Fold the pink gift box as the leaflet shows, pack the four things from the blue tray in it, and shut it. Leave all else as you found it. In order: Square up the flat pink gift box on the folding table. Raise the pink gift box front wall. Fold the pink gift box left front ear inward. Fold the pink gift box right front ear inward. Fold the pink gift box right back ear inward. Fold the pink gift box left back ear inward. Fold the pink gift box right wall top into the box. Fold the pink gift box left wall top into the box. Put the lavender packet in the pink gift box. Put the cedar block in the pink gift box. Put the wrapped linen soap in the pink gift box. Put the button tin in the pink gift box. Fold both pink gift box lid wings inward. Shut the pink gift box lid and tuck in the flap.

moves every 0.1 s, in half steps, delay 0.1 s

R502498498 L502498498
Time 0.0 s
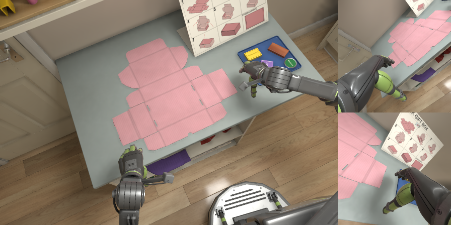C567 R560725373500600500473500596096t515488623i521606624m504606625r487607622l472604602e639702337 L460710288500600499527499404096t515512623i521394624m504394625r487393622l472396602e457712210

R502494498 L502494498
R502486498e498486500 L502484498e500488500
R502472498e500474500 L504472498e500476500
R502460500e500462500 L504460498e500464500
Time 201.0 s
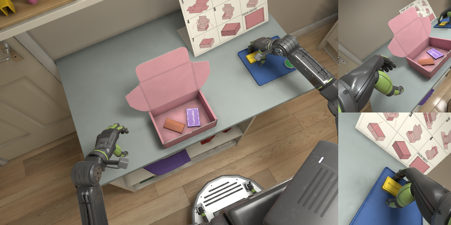C567 R578749419500600500459500591062t515508625i524586626m506586625r490540566l478539560e636709338 L444711310525596515508514401062t515492624i521415626m504414625r488415621l473412609e441703213

R500512500
hold
R502506496
hold
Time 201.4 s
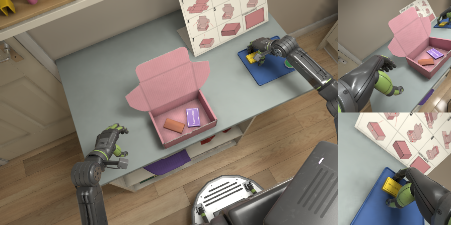C567 R577750420500600500459499591062t515508625i523585626m506585625r490540566l478539560e636709338 L444711310525596515508514401062t515492624i521415626m504414625r488415621l473412609e441703213

Rt500504500i500495500m500495500
hold
Rm500495500
Rt501504500i500495500m500495500
Rt501504500m500495500
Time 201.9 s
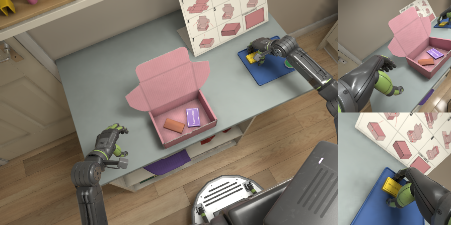C567 R577750420499600500459499591056t514510625i524582626m506580625r490540566l478539560e636709338 L444711310525596515508514401062t515492624i521415626m504414625r488415621l473412609e441703213

Rt501504500i500495500m500495500
Rt500505500i500495500m500495500
Ri500495500m500495500
Rt500505500i500495500m500495500
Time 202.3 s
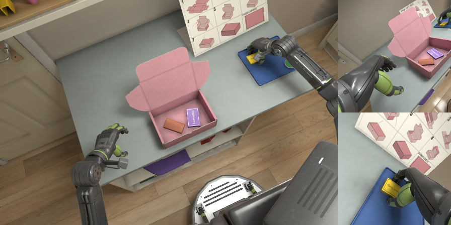C567 R577750420499600501459499591048t515513625i524579626m506573625r490540566l478539560e636709338 L444711310525596515508514401062t515492624i521415626m504414625r488415621l473412609e441703213

Rt500505500i500495500m500495500
Ri500494500m500498500
Rt501500500i500494500m500501500
Ri500494500
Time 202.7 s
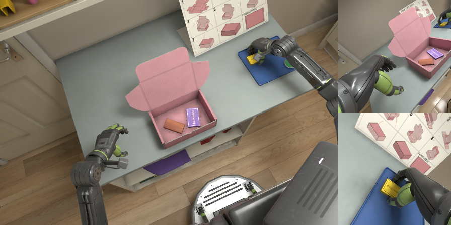C567 R577750420499600501459499591044t515513625i524574626m506571626r490540566l478539560e636709338 L444711310525596515508514401062t515492624i521415626m504414625r488415621l473412609e441703213

Ri500494500
Rt500501500i500493500
Ri500492500
Rt500504500i499496499m500498500
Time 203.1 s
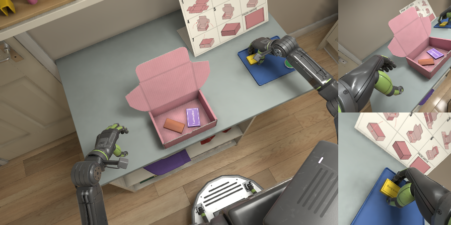C567 R577749420499600501459499591043t515513625i524571627m506572626r490540566l478539560e636709338 L444711310525596515508514401062t515492624i521415626m504414625r488415621l473412609e441703213

Rt501510499i499495498m500496499r500500499l501500499
Rt501515498i499493498m500494498r500500497l501500497
Rt501515498i499492498
Rt501515498i499491498m500494498r500500497l501501497
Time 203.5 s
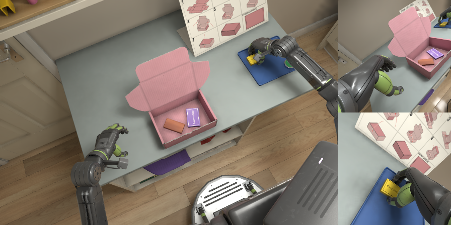C567 R577750420499600501459499591040t515515624i524571626m506570625r490540563l479539557e636709338 L444711310525596515508514401062t515492624i521415626m504414625r488415621l473412609e441703213

Rr500500497l501501497
hold
Rr500500497l500500498
hold
R504504498r500501497l500500498
R504498498
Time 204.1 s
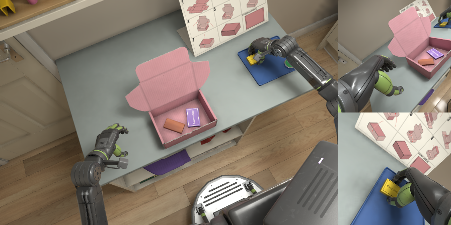C567 R577750420499600501459499591040t515515624i524570626m506570625r490540559l479540553e636709338 L444711310525596515508514401062t515492624i521415626m504414625r488415621l473412609e441703213

R504490496
R502480498t502515498r500501499l500501499
R500460498
R500436498
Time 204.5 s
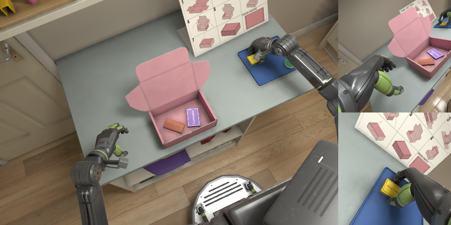C567 R577747420500600500459500591040t515515624i524570626m506570625r490541557l478540552e637708339 L444711310525596515508514401062t515492624i521415626m504414625r488415621l473412609e441703213

R502440498r500501499l500501499
R502466498
hold
hold
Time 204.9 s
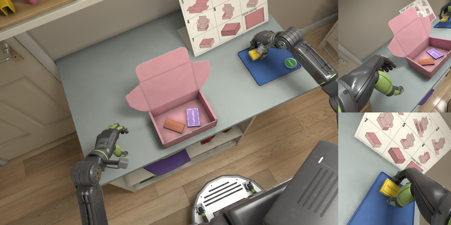C567 R577738419500600500459500591040t515515624i524570626m506570625r490542556l478542551e637705340 L444711310525596515508514401062t515492624i521415626m504414625r488415621l473412609e441703212

hold
hold
R478490459500486500500e514498495
R456482420500472500500
R449478401500466500500
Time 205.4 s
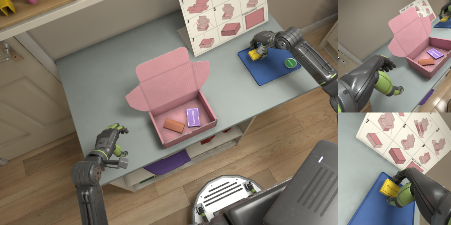C567 R574737414500600500452500588040t515515624i524570626m506570625r490542556l478542551e640705339 L444711310525596515508513401062t515492624i521415626m504414625r488415621l473412609e441703212

R449478401500464500500
R446480403498464500500
R446480403498464500500
R446480403498464500500
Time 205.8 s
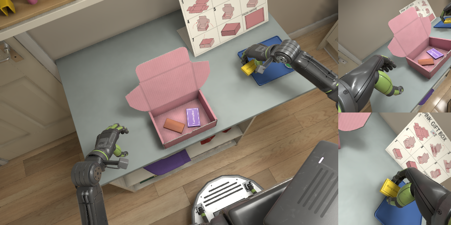C567 R563733393500600500431500573040t515515624i524570626m506570625r490542556l478542551e642706337 L444711310525596515508514401062t515492624i521415626m504414625r488415621l473412609e441703213

R448480403498466500500
R446480403498466502500
R444480405500464502500
R434482413500464500500
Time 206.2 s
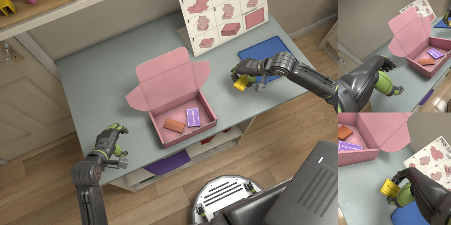C567 R552729372500600500415500553040t515515624i524570626m506570625r490542556l478542551e639708337 L444711310525596515508514401062t515492624i521415626m504414625r488415621l473412609e441703213

R426484422498464500500
R413488436498462500500
R406492448500464500500
R400496457500464502500
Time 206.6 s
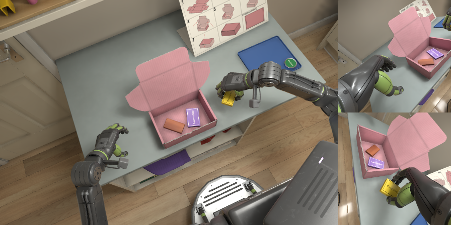C567 R534726356501600500404501527040t515515624i524570626m506570625r490542556l478542551e624710342 L444711310525596515508514401062t515492624i521415626m504414625r488415621l473412609e441703213

R398498465498466502500
R397500469498466502500
R403506471500468502500
R431534479502476502500
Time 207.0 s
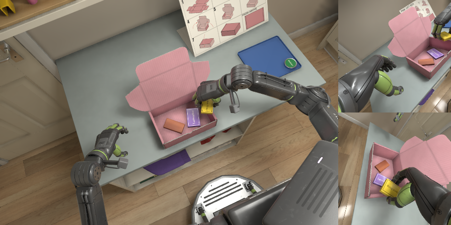C567 R512726349500600500400500501040t515515624i524570626m506570625r490542556l478542551e602708344 L444711310525596515508514401062t515492624i521415626m504414625r488415621l473412609e441703213

R463564488500486500500
R488580495
R500576498
R504558498
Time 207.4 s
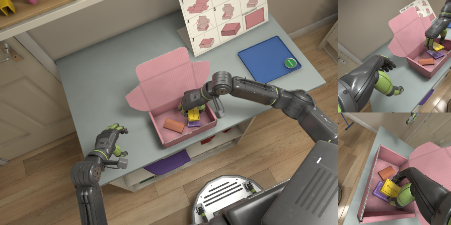C567 R503740346501600500400501492040t515515624i524570626m506570625r490542556l478542551e599714340 L444711310525596515508514401062t515492624i521415626m504414625r488415621l473412609e441703213

R504536498502500502500
R504516500
hold
hold
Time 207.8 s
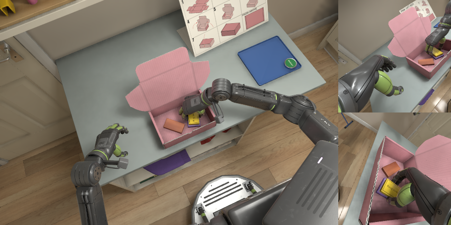C567 R503746346499600500400499492040t515515624i524570625m506570625r490542556l478542551e600716338 L444711310525596515508514401062t515492624i521415626m504414625r488415621l473412609e441703213

hold
R504500500t501512499i499494499m500496499r500501500
R504498500t500504500i500498500m500499500
Rt500499500i500501500m500501500r500499500
R504496500t500497500i500503500m500503500r500499500
R504490498t500496500i500505500m500505500
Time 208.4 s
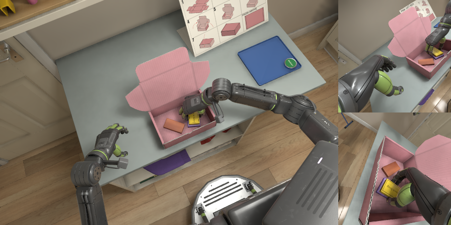C567 R504746347500600500400500492044t515512625i524571625m506571625r490542556l478542551e600716338 L444711310525596515508514401062t515492624i521415626m504414625r488415621l473412609e441703213

R502480498t500493500i499514500m500512500r500499504l500499504
R502464500t500497500i499511500l500499503
R502450498t500501500i500506500r500499507l501498505
R502438498l500500503
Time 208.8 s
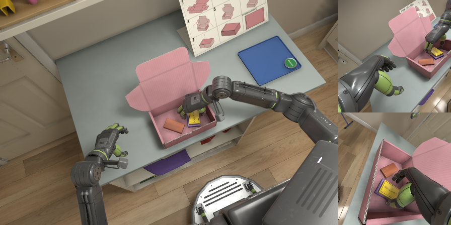C567 R504740346500600500400500492060t515508625i524584626m506583625r491540561l478540555e600713340 L444711310525596515508514401062t515492624i521415626m504414625r488415621l473412609e441703213

R502434500500502500500t500496500i500506500m500507500r499500504l500500503
R510438504500506500500l500500502
R520446509500512500500r500500502
R535468518500524500500l500500501
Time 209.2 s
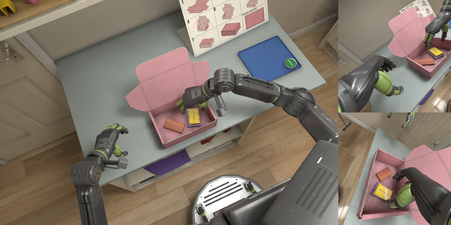C567 R505728347500600500400500495069t515505625i524589626m506589625r490540565l478540558e598709343 L444711310525596515508514401062t515492624i521415626m504414625r488415621l473412609e441703213

R547490522500532500500l500500501
R553502527500536500500
R553502529500538500500l501499501
R553504527500538500500
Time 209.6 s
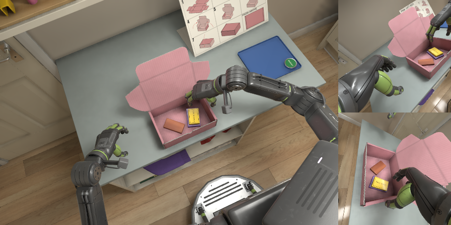C567 R516726353500600500403500523070t515504625i524589626m506590625r490540566l478540559e609710343 L444711310525596515508514401062t515492624i521415626m504414625r488415621l473412609e441703213

R553504527500538500500
R553504527500538500500
R553504527500538500500
R555504527500538500500e536500496
